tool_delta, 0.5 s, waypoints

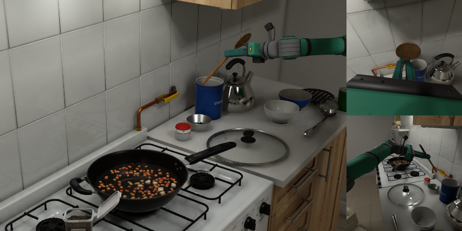R 231 645 2080, -70 29 65, 71 28 64, 10. Camera 983, 1 40 92, 100 -2 0

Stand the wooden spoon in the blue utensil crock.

R527557522482510471490
